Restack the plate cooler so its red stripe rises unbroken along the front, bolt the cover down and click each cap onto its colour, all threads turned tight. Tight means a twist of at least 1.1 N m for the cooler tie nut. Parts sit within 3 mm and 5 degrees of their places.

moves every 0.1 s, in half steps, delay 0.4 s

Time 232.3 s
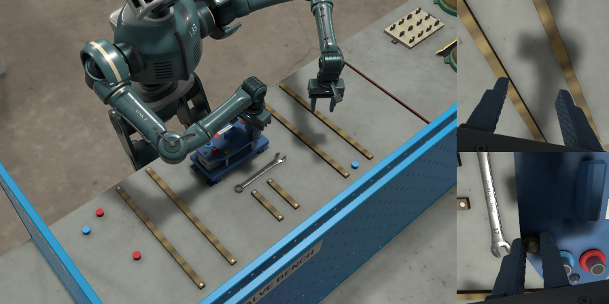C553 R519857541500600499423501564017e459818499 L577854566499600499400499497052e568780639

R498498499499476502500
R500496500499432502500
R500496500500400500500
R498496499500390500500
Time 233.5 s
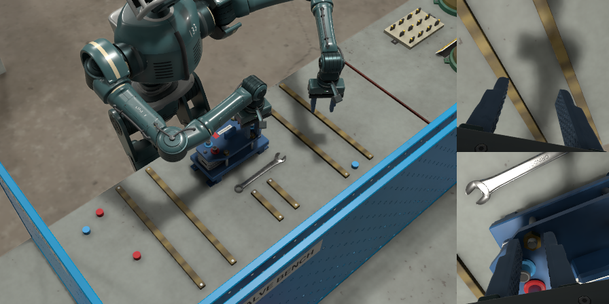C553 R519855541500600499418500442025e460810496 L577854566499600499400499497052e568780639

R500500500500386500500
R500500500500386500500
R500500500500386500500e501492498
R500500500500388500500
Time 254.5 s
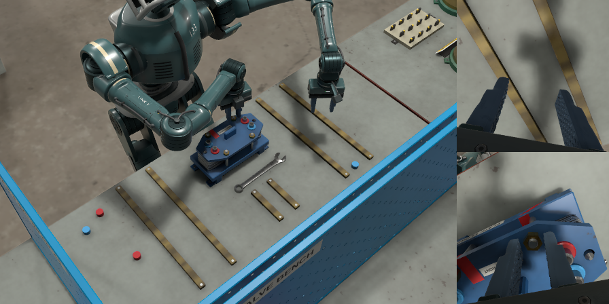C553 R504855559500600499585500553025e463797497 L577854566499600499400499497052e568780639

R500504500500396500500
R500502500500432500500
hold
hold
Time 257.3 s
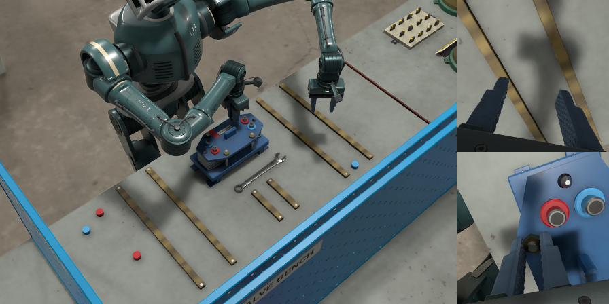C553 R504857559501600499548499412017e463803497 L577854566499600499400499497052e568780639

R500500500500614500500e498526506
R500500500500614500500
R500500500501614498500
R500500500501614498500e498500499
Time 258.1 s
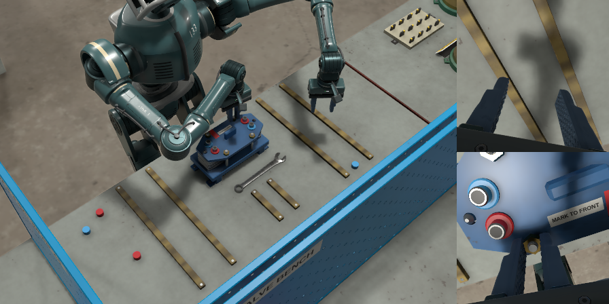C553 R504857559501600499410500457017e462812499 L577854566499600499400499497052e568780639

R502500501500528500500
hold
hold
R502498501500500500510
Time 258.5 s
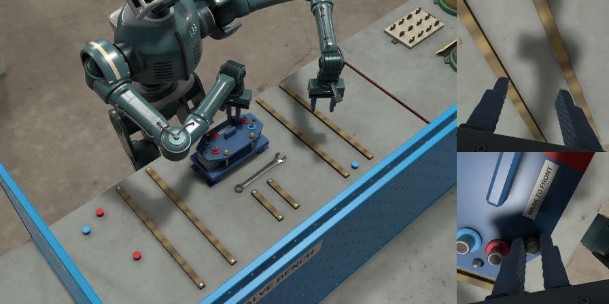C553 R504857559500600499405501531017e461812499 L577854566499600499400499497052e568780639

R502498501500500500508
hold
hold
R498500499500492500500
R498498499500454500500
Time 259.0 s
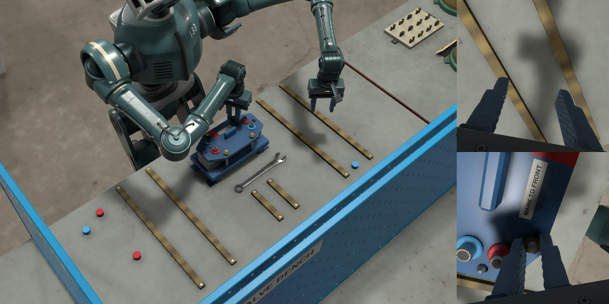C553 R504857559500600499407501537018e461813499 L577854566499600499400499497052e568780639

R500496500500414500500
R500496500500392500500
R500496500500386500500
R500496500500386500500
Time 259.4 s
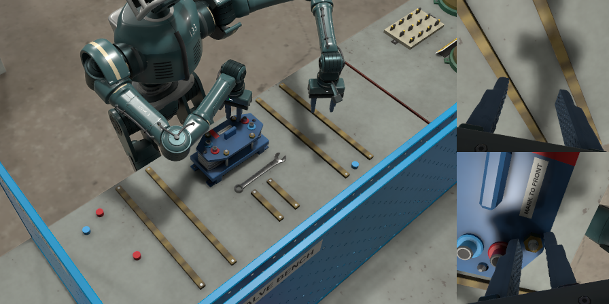C553 R504857559500600499406501535025e462813499 L577854566499600499400499497052e568780639

R500498500500388500500
R500498500500388500500
R500500500500386500500
R500500500500388500500
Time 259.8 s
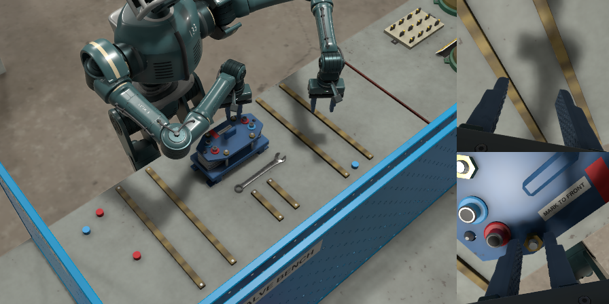C553 R504856559501600499406500467025e462808498 L577854566499600499400499497052e568780639

R500500500500388500500
R500500500500386500500
R500500500500386500500
R500500500498388499500
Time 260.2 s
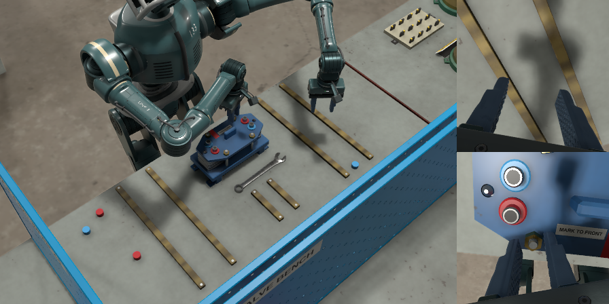C553 R504855559500600499458500409025e463804497 L577854566499600499400499497052e568780639

R500500500500388500500
R499500502500386500500
R500500500500386500500
R500500500500388500500
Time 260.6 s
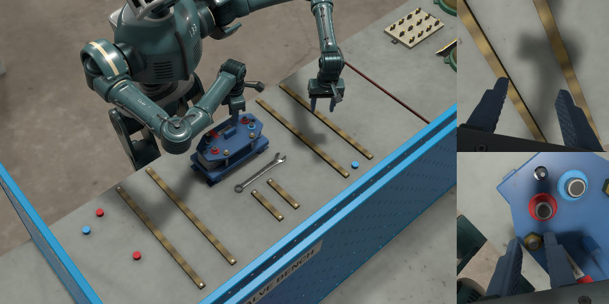C553 R504856559500600499537499407025e463801497 L577854566499600499400499497052e568780639

R500500500500386500500
R500500500500386500500
R500500500500386500500
R500502500500388500500
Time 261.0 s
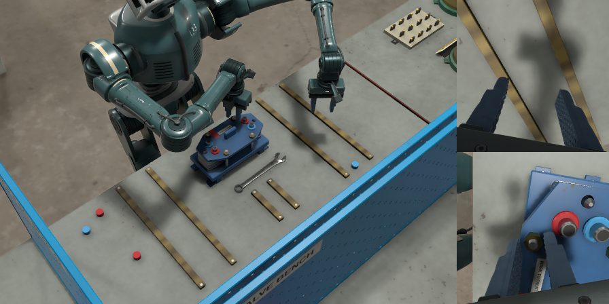C553 R504856560501600499592499462025e463798497 L577854566499600499400499497052e568780639

R500504500500388500500
R500504500500388500500
R500504500500388500500
R500504500498386499500
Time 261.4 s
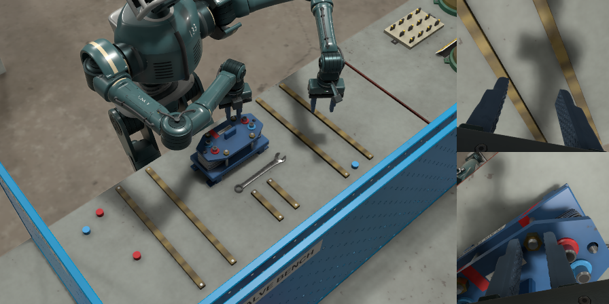C553 R504856559501600499592500540025e464796497 L577854566499600499400499497052e568780639

R500504500498394499500
R500502500500432500500
R500500500499472502500
hold
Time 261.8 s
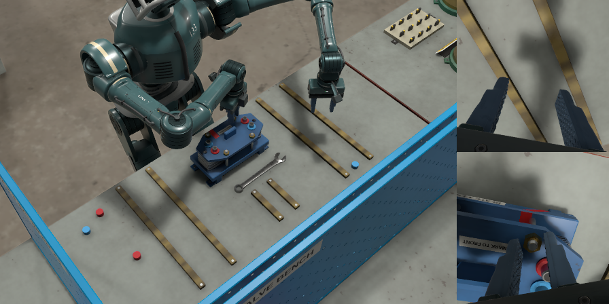C553 R504856560501600500535500594025e464795497 L577854566499600499400499497052e568780639

R500500500500500500475
hold
hold
hold
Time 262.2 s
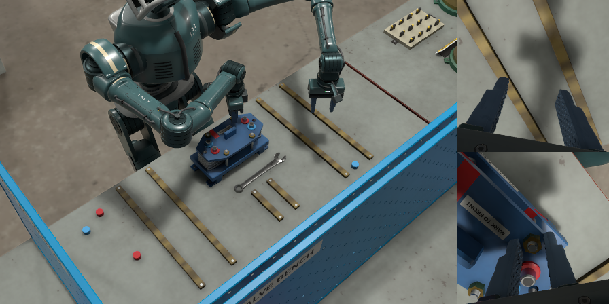C553 R504857559501600499485501599025e464794497 L577854566499600499400499497052e568780639

R500500500500508500500
R500500500500544500500
R500500500500586500500e497516497
R500500500500608500500
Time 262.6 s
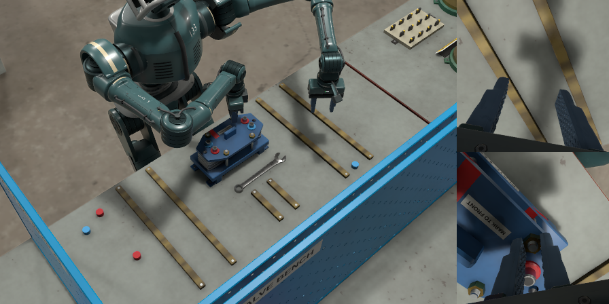C553 R504857559501600499485501599017e464794497 L577854566499600499400499497052e568780639

R500500500500612500500
R500500500500612500500
R500500500500614500500
R500500500501614498500
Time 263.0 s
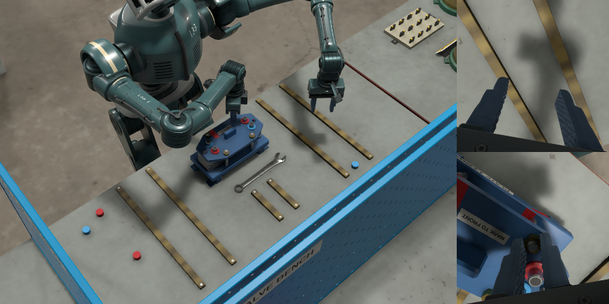C553 R504857559501600499515501599017e464795497 L577854566499600499400499497052e568780639

R500500500501614498500
R500500500501612498500
R500500500501612498500
R500500500500614500500
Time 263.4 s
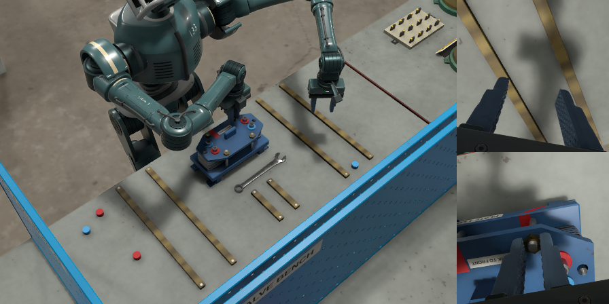C553 R504857559500600499581500559017e464797497 L577854566499600499400499497052e568780639

R500500500500614500500
R500500500501612498500
R500500500501612498500
R500500500500612500500
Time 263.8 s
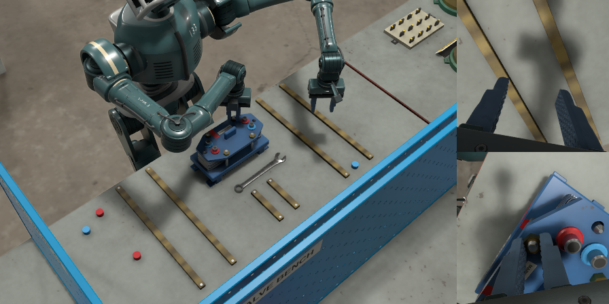C553 R504857559500600499598499482017e463799497 L577854566499600499400499497052e568780639

R500500500500614500500
R500500500500614500500
R500500500500614500500
R500500500500614500500e496524502
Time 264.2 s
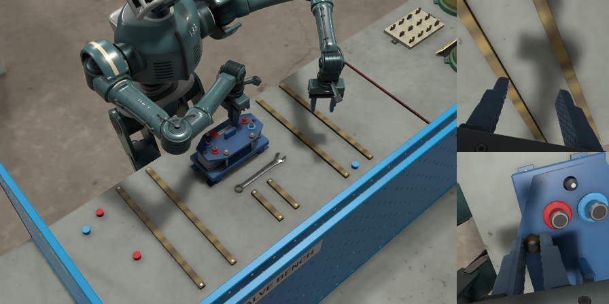C553 R504857559501600499555499417017e463802497 L577854566499600499400499497052e568780639

R500500500501614498500
R500500500501614498500
R500500500500614500500
R500500500500616500500
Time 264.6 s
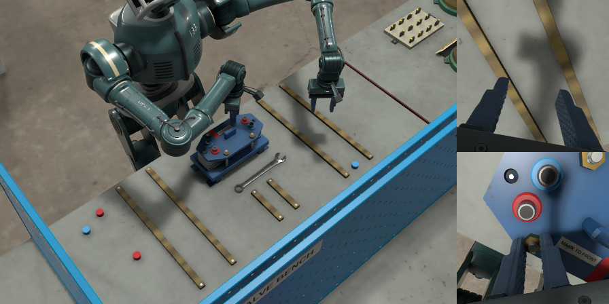C553 R504857559500600499479499402017e463805497 L577854566499600499400499497052e568780639

R500500500500618500500
R500500500501618498500
R500500500503610500500
R500500500502572501500
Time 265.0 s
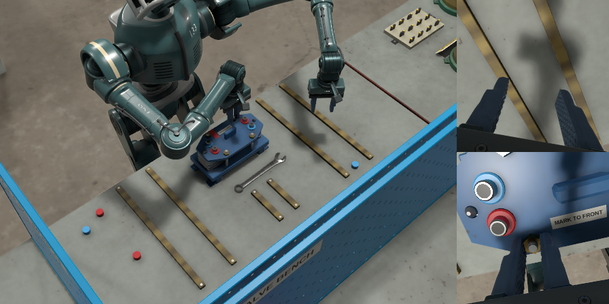C553 R504857559501600499416500446017e462809498 L577854566499600499400499497052e568780639

R500500500500534500500
hold
hold
R500500500500504500510
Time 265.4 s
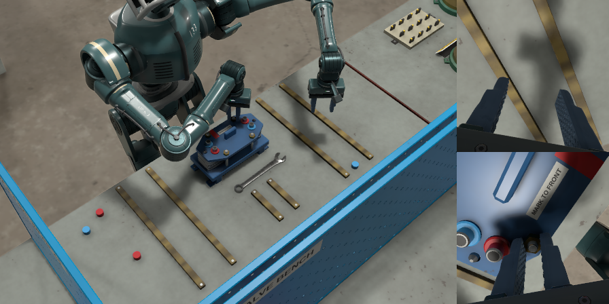C553 R504857559501600499402501521018e461814499 L577854566499600499400499497052e568780639

R500500500500502500506
R500498500
hold
R500494500 L498498499
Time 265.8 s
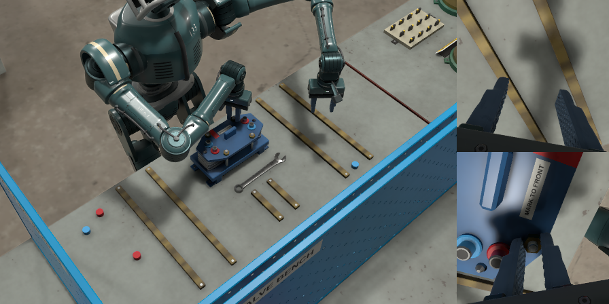C553 R504857559500600499406501534018e461814499 L577854566499600499400499497052e568780639

R496476502500494500500 L492484494500498500500
R487454500500486500500e503464487 L486472486500494500500
R464442483500478500500e492442469 L480478478500482500500
R443444462500474500511e467426443 L477492475500468500500
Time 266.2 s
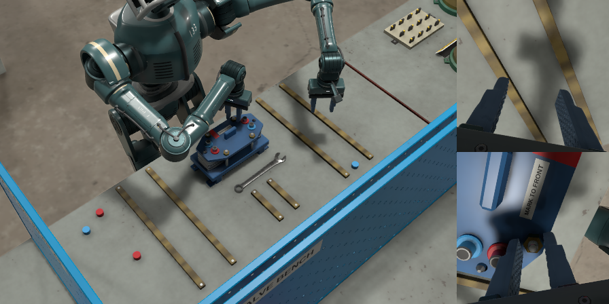C553 R504857559500600499406501535024e461814499 L577854566499600499400499497052e568780639

R427464441500482500500e440448431 L474504472500462500500
R423488424 L472510474500462500500
R422504416500504503500 L472514474500462500500
R424512413500508503500 L475514474500460500500
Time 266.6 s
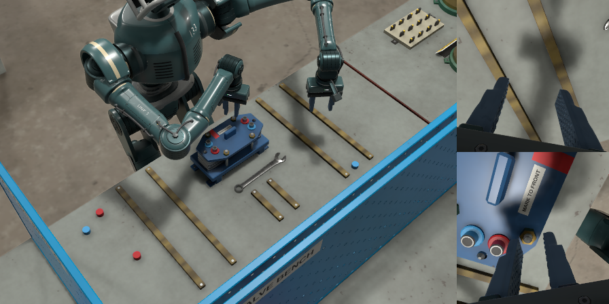C553 R501849558501600499404501527024e461808496 L575850563499600499400499491052e568779637

R426516414500502500500 L475514474500460500500
R426518414500492500500 L477516475500462500500
R426520414499488502500 L475516474499462502500
R426522417499488502500 L475516474499460502500e500494466
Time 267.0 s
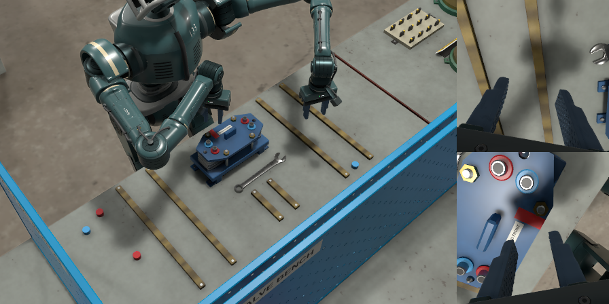C553 R485845544501600499402501520035e445801482 L569851558499600499407499464052e569778631

R425524418499488502500 L475516477500460500500
R424524420500488500500 L477516475500462500500
R421526423500488500500 L475518477500462500500
R418526426500490500500 L477518475500462500500
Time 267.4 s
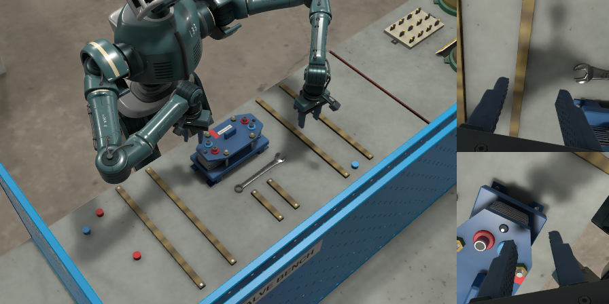C553 R470848526501600500401501517035e418803472 L564855553499600499420498440052e570778625

R414526428499490502500 L474518475500460500500
R412526431499488502500 L474520475500460500500
R409526434499488502500 L475520477498462499500
R407526437500488500500 L475520477500462500500e496500468
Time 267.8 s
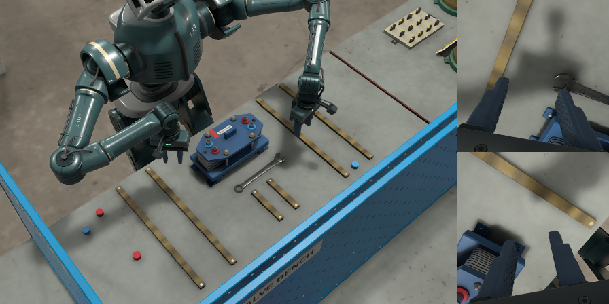C553 R454853510501600500400501509035e388802473 L559858548498600500440499420052e570778618

R407526440500488500500 L475518477500460500500e494500466
R406526441500488500500 L475518477500460500500e494504466
R404526446499488502500 L477520478500462500500e495506469
R405526446497488500500 L477522478500462500500e493506468
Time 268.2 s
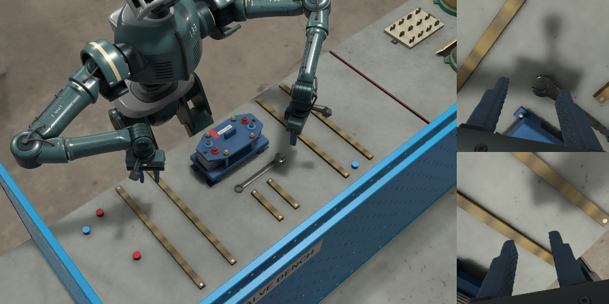C553 R435859496500600500400500501035e362797484 L553862543498600500465499406052e569779611

R403528447499486502500 L476524479498462499500e493508471
R403530447500488500500e467480551 L476522479498462499500e492510469
R408538451500488500500 L476522479500462500500e492510469
R417548456500488500500 L476524482499460502500e490510468
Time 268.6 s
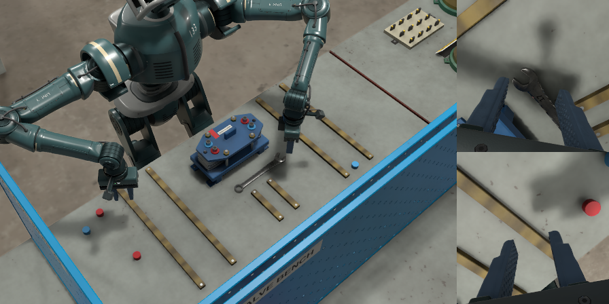C553 R416864484500600500400500492035e345789499 L548866538498600500492500400052e568780603

R440554468499490502500 L474526484499460502500e490510471
R467552483499492502500 L476528488500460500500e492516475
R488534493 L476530491500462500500e492516478
L480530496500464500500
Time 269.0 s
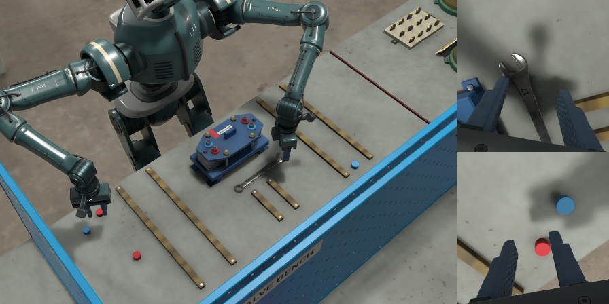C553 R396871473500600500401500484035e338785510 L543871534498600500520500402052e566782597

L486528501500470500500
L492520501500478500500
L497512500500488500500
hold
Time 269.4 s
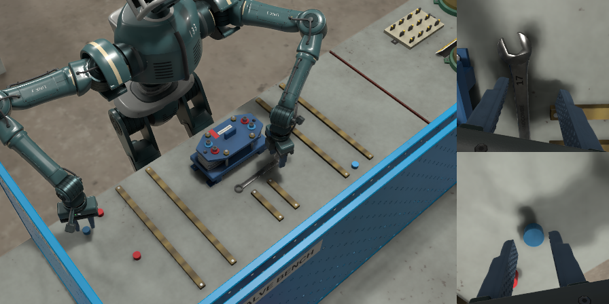C553 R387881468499600500402499478035e339785509 L538877531498600500547501412052e564784591

hold
hold
L499512502500498500500
L495524503
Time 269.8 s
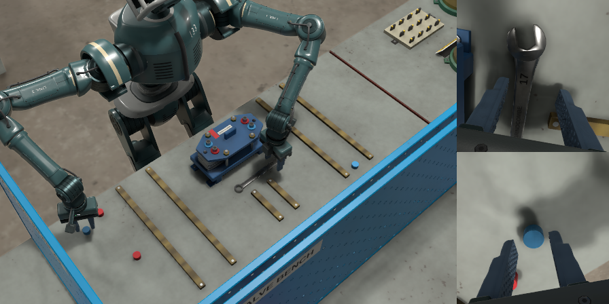C553 R387881468499600500402499478035e339785509 L536881531498600500561501421052e564787589

L495530503
L497526500
L500516500
hold
L500500500
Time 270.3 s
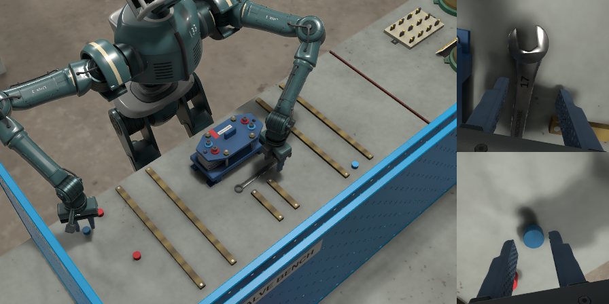C553 R387881468499600499402499478035e339785509 L535884531498600500562502421052e563788589

L500500500500500500460
L500500500500500500460
L500500500500500500460
L500500500500500500460
L500500500500500500466
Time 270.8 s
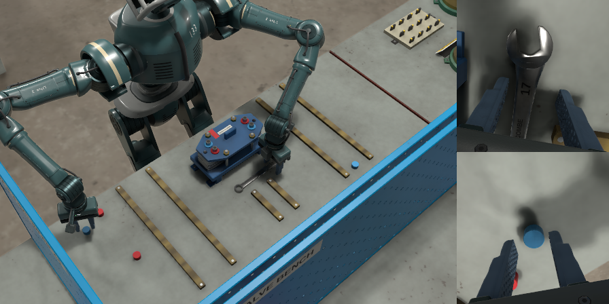C553 R387881468499600500402499478035e339785509 L535887531498600500562501421052e563791588

hold
hold
hold
hold
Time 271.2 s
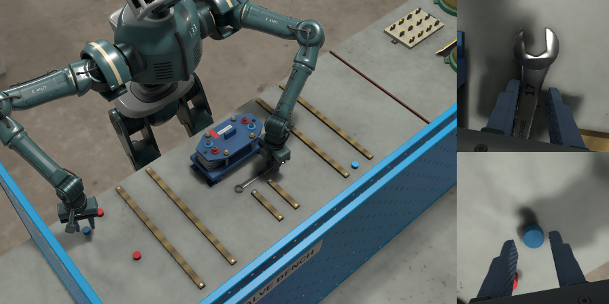C553 R387881468499600500402499478035e339785509 L535887531498600500562501421025e563791588

hold
L502476494
L505448488500504500500
L504416477500514500500e500454506
L495400472500522500500e494444498
L481390473500526500500e493442499
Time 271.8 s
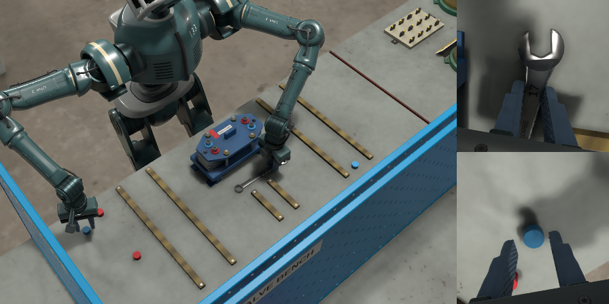C553 R387881468499600500402499478035e339785509 L535887531498600500562501421020e563791588

L462394483500528500500e492446501
L443402499500528500500e488448498
L429412513500526500500e485452496
L417428527502526501500e487454500
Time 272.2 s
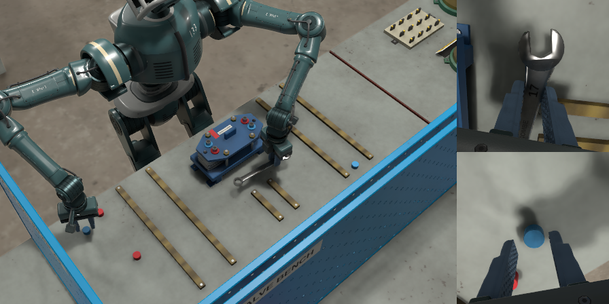C553 R387881468499600499402499478035e339785508 L535872527498600500555501416020e563782589

L409444536502528501500e485460496
L403464547500528500500e483470489
L406484549500526500500e483478483
L430510540500522503500
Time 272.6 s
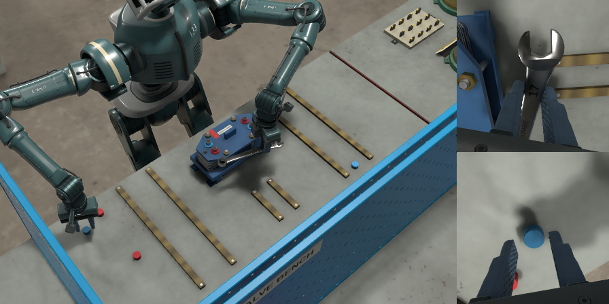C553 R387881468499600500402499478035e339785508 L525851527498600500537500407020e561771588

L455528525500516503500
L480526512502510501500
L493512505500504500500
hold
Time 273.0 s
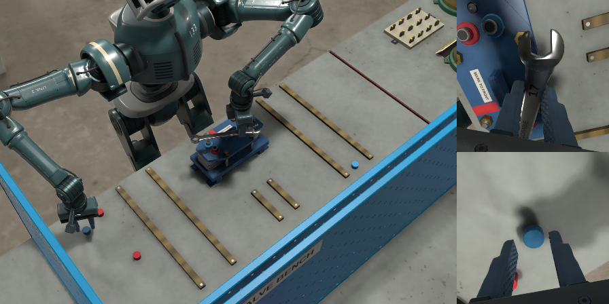C553 R387881468499600500402499478035e339785508 L506843536499600500518500402020e557765586

hold
B499500500
B490500500
B475500500
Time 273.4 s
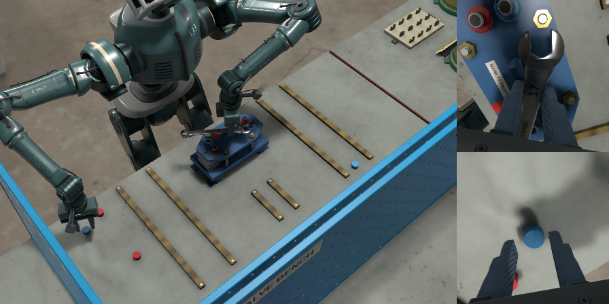C553 R387881468499600500402499478035e339785508 L500847539498600500510500400020e556766583

B460501500
B452501500
B454501499
B466500499
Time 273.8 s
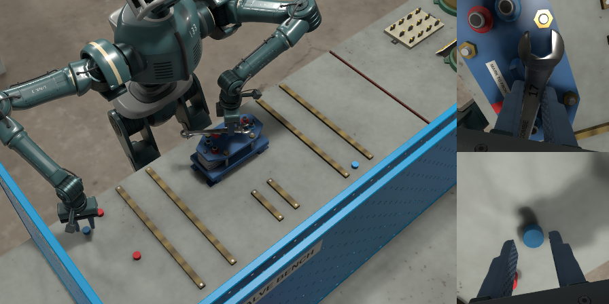C553 R387881469499600500402499478035e338785509 L499847540498600500510500400020e555766584

L501500496 B484500500
hold
hold
hold
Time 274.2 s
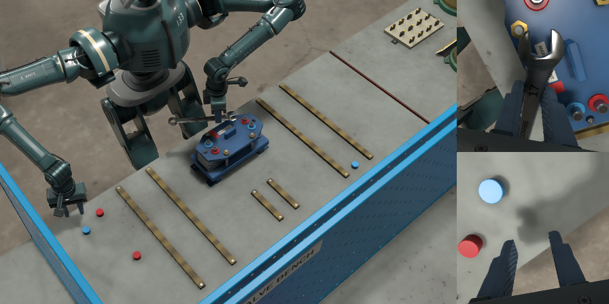C553 R375881483499600499402499478035e327785523 L488847554498600500510500400020e544766598

hold
hold
hold
L498514499
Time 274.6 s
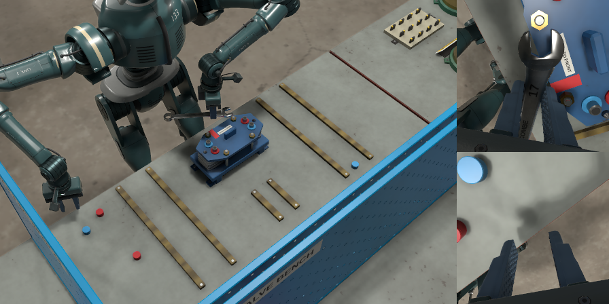C553 R373881486499600500402499478035e324785526 L485847557498600500510500400020e541766601

L498526499
L498532499
L500530500
L500526500
